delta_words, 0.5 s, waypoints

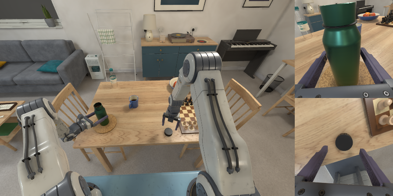R 151 676 459, 0 100 0, 92 0 -39, 80. L -327 659 550, 56 21 80, 82 0 -57, 80. Camera 763, 0 67 74, 100 0 0

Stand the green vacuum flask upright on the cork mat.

R right 0 L left 48 up 37 near 68
